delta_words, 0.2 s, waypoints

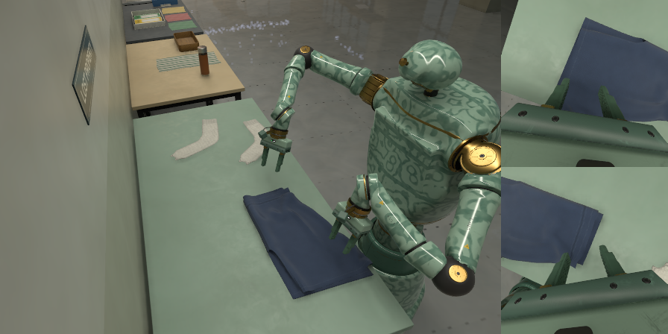R 52 824 1032, -22 93 -30, -80 0 59, 55. L 248 845 667, -29 94 -17, -48 1 88, 55. Base. Camera 1791, -2 63 78, 100 3 0

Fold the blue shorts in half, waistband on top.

R left 1 down 1 away 2 tipaway 0 L left 1 up 1 away 2 tipaway 0 B502479513
